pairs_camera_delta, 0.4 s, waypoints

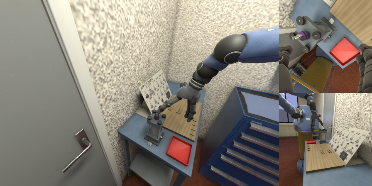R 189 113 542, -33 80 51, 94 24 23, 152, tips 0 -92 176, 15 91 178, -15 91 178. Base. Camera 620, 0 -83 -55

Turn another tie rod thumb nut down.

position x=-40 y=-5 z=+44 rotation rx=-0.3 ry=-24.8 rz=-16.5 thumb thumb_x=+0 thumb_y=+0 thumb_z=+0 index index_x=+0 index_y=+0 index_z=+0 middle middle_x=+0 middle_y=+0 middle_z=+0 | base forward=+0 left=+0 turn_left=+0.0
